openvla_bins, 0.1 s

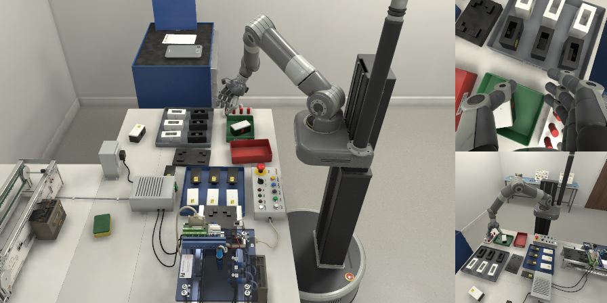R -11 -234 2061, -46 78 42, -31 -58 75, 57, tips 0 -41 176, 30 39 178, 0 39 178, -30 40 178. Base. Camera 1256, 0 -77 -64

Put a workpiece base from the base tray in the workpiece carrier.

113 121 136 130 137 130 99 128 128 128 128 128 128 128 128 128 128 128 128 128 128 128
